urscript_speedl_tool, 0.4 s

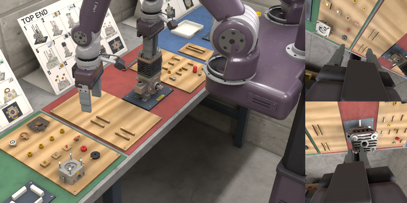R 5 710 1238, 0 100 0, 51 0 86, 22. L -166 737 998, 0 100 0, 26 0 97, 68. Base. Camera 1771, 1 59 80, 100 -2 0

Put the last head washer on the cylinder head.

speedl(in_tool([-0.012, 0.082, -0.073, -0.01, 0.00, -0.02]), a=5) # right
rq_move(188) # right
speedl(in_tool([0.000, -0.001, 0.000, 0.00, 0.00, 0.00]), a=5) # left
rq_move(71) # left
set_base([0.000, 0.000, 0.000])
